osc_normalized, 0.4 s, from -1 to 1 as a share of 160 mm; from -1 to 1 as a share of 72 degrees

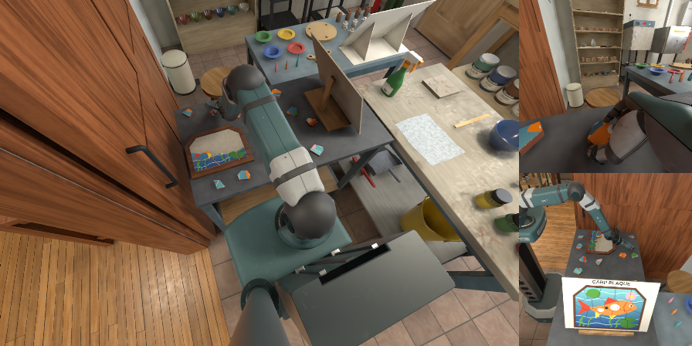R 773 69 15, 40 51 -76, 79 -61 0, 29, tips 15 16 124, 15 75 125, 6 43 74. Base. Camera -3 149 817, 40 -17 -90, -40 -92 0

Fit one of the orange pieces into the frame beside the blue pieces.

[0.010, 0.013, 0.005, -0.249, 0.133, 0.233, 0.73, 0.000, 0.006, 0.001, 0.000, -0.008, 0.000, 0.000, 0.000, -0.024, 0.000, 0.000, 0.000]
